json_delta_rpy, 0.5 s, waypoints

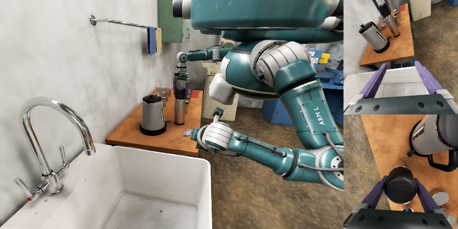R 341 -337 1020, 0 0 -100, 96 -28 0, 72. L 210 131 1008, 24 -77 -59, -96 -8 -28, 80. Camera 210 643 1357, 17 -88 -44, -98 -20 2

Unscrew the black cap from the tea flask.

{"right": {"position": {"x": 0.0, "y": 0.0, "z": 7.5}, "rotation": {"roll": 0.0, "pitch": -0.1, "yaw": 0.0}, "grip": 0.78}, "left": {"position": {"x": 0.0, "y": 0.0, "z": 0.2}}}
